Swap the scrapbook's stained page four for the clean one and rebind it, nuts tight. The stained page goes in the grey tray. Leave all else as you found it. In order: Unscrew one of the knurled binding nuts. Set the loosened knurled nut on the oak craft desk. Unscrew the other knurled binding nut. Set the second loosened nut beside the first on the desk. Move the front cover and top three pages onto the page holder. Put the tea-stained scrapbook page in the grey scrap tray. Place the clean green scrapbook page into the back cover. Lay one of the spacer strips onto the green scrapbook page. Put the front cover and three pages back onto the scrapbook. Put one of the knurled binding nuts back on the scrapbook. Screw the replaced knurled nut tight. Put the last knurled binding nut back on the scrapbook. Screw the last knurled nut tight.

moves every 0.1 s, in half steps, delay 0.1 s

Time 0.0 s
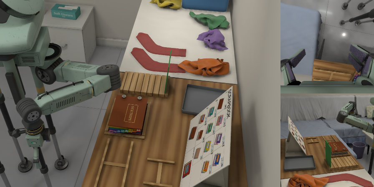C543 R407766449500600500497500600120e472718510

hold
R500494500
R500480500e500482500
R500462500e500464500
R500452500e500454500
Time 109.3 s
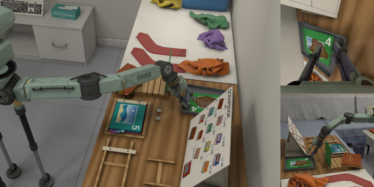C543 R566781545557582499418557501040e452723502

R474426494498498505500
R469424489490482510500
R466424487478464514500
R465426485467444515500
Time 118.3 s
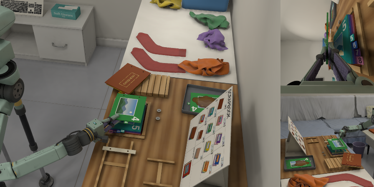C543 R477777508570508571498600490004e349783435

R500520500
R500520500
R500522500
R500522500
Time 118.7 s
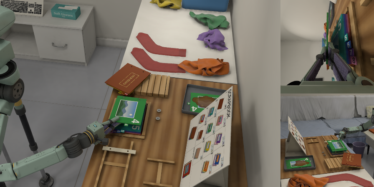C543 R477782508570508571499600490004e348786438

R500516500497500499500
R501504502494500501500
R501494502492500502500
R499494503494500501500
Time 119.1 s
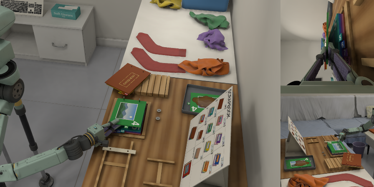C543 R477784508570510571498599488004e348783436

hold
hold
R500498500
R500498500500500500514
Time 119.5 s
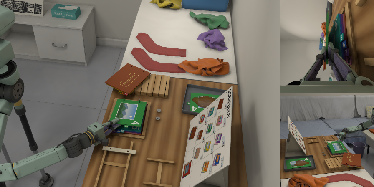C543 R477784508570512571498599486004e349782435

hold
hold
hold
R504500498
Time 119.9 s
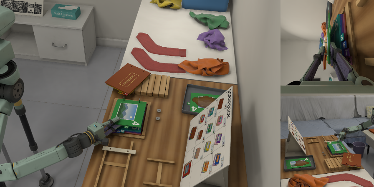C543 R477783508570512570498599485020e349782435

R520498487
R540496476
R551496468498500501500
R554496464
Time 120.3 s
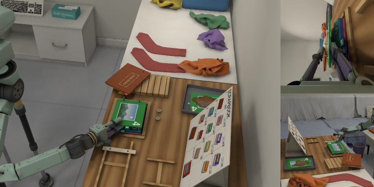C543 R482783505570512571498599485020e355782434

R547494461e538506502
R535496463498500501500e524504503
R518504470497500506500
R507512480493502513500
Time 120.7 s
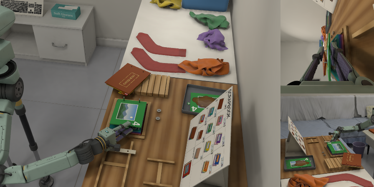C543 R491782497569514571497599484020e361782434

R503520489489504522500
R502526495487502527500
R501526497488502525500
R502520499492502518500
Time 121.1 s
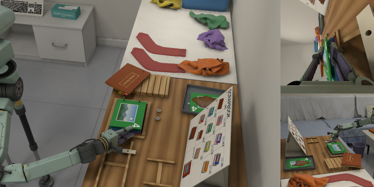C543 R491787495566530569481595477020e365767426

R500510500494502510500
hold
hold
hold
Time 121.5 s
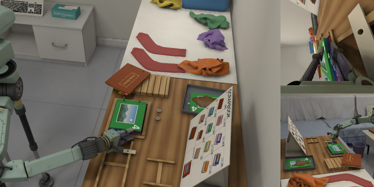C543 R492789495565536567475593474020e366762424

R485490485
R472482469496498502500
R471476463486492508500
R479476468474486514500
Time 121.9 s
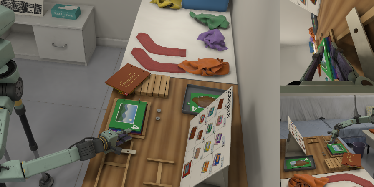C543 R488786491564538566474592472020e362757423

R483476473465482519500
R486476474460480519500
R486478474459480520500
R488484477459480522518
